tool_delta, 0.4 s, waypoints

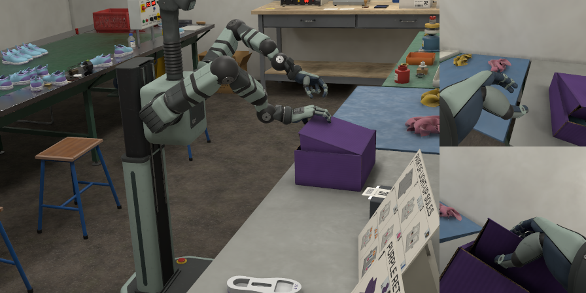R 320 685 2073, 73 67 14, 68 -67 -30, 50, tips 13 5 105, 18 67 106, 4 70 104, -11 72 102. L 335 635 2265, 21 70 -68, -96 1 -28, 40, tips 12 -13 104, 20 -65 105, 5 -66 105, -8 -34 56. Base. Camera 843, -2 34 94, 100 6 0

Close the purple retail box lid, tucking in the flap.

R500499501500500500480t500509500i500495500m500495500r500498500 L500500501500500500501t500500500i500500500m500500500r500500500 B500500500
